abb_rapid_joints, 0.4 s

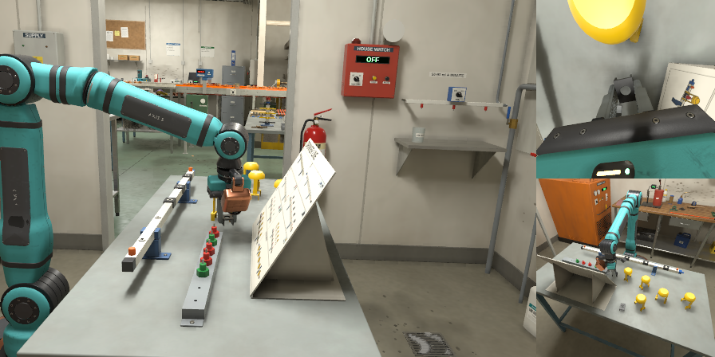R joints -12 -5 113 9 74 71, 569 138 39, -7 13 -99, 88 47 0, 28. Camera 865 -1007 446, -16 96 -24, 98 17 4
MoveAbsJ [-11.7,-4.6,113.4,8.6,73.6,71.3], vmax, fine, tool0;
g_MoveTo 28.3;

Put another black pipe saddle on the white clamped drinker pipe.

MoveAbsJ [-4.1,-14.2,116.6,8.1,79.4,74.2], vmax, fine, tool0;
g_MoveTo 0.3;
